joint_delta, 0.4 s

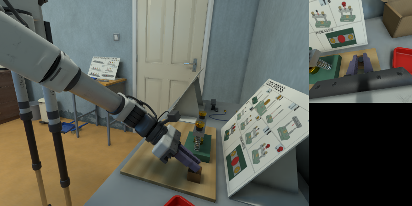R joints 35 101 -125 116 12 -53 -67, 817 141 59, 81 20 -55, 24 -97 0, 17. Torso joints 648. Base. Camera 901 -260 352, -46 84 -29, 87 49 4

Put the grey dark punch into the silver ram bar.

R506527515515526504494496 B500500500
